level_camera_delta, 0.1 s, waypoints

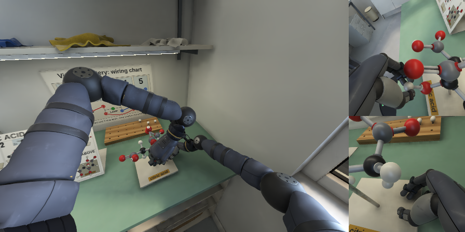R -43 555 430, -64 68 -36, -36 15 92, 22, tips 15 28 124, 24 65 125, 6 66 125, -10 41 66, -22 39 60. L -67 418 316, -10 98 16, 74 -3 67, 12, tips 14 -33 124, 23 -59 125, 5 -61 125, -10 -43 56, -22 -42 51. Base. Head 22 33. Camera 591, 0 54 84, 100 0 0

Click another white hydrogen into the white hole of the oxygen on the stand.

R500520497497499498509t500500500i500500500m497514506r500500500l500500500 L500500503499500500488t502477492i498510496m500512495r500500500l500500500 B500500500 E499500
